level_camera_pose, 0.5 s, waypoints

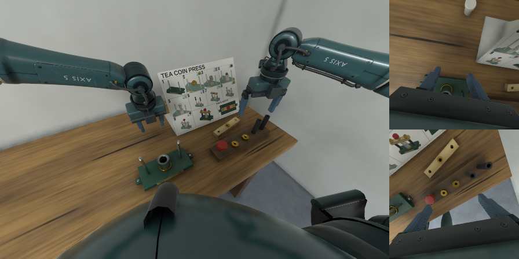R 226 293 379, 0 100 0, 98 0 18, 110. L -161 346 353, -10 97 21, 90 0 44, 63. Base. Head -11 46. Camera 498, 0 72 69, 100 0 0
R557573345500600500598500518110 L460587338490597521590500544063 B500500500 E500500

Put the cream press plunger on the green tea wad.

L440600383481585549593500536063
